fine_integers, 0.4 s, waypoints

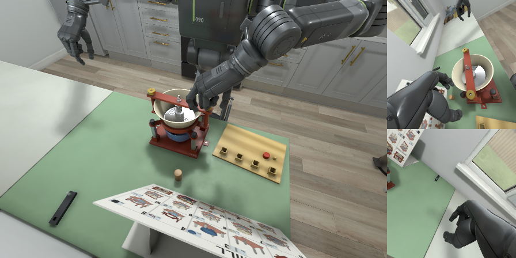R 413 -374 231, 0 0 -100, 100 -1 0, 16, tips 15 25 124, 15 69 125, 7 44 74, -10 40 66, -21 39 60. L 505 125 239, -6 1 -100, -39 92 3, 60, tips 15 -9 125, 24 -84 126, 6 -84 125, -10 -40 66, -22 -39 59. Base. Camera 866 191 562, -62 -19 -76, -32 95 3
41334,-37360,23077,-22326,-22102,-60,1597,1539,2513,12435,1530,6867,12548,652,4352,7400,-999,3986,6592,-2119,3871,5985,50535,12469,23865,6103,-30246,-336,6025,1467,-915,12474,2402,-8440,12557,616,-8440,12517,-978,-4031,6612,-2155,-3943,5926,0,0,0

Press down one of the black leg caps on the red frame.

41324,-37377,23063,-22333,-22101,-70,1609,1525,2526,12434,1570,6850,12530,646,4371,7352,-1004,3985,6578,-2091,3864,5990,50882,12623,18242,10484,-28433,-380,6053,1473,-894,12473,2400,-8461,12557,613,-8461,12520,-979,-4032,6626,-2133,-3946,5930,-1,-3,0
